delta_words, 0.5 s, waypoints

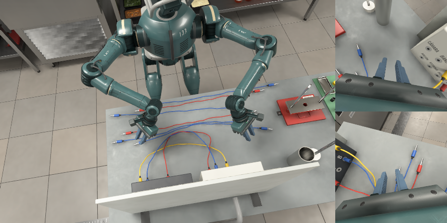R -208 1036 381, -43 82 -39, -67 0 74, 24. L 305 1014 377, 43 82 -38, -66 0 -75, 24. Base. Camera 1125, -6 89 45, 100 7 0

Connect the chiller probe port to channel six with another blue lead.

R right 8 down 22 away 11 cw 33 L right 70 down 42 away 67 ccw 28
